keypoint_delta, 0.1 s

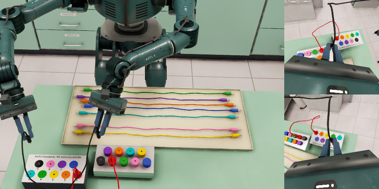R -367 917 665, 28 74 -61, -92 2 -40, 12. L -137 906 676, -29 75 -60, -89 0 45, 12. Base. Camera 1114, 0 74 68, 100 0 0

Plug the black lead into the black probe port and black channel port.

R501510499489500495511500505 L500510499510500495490500505 B500500500
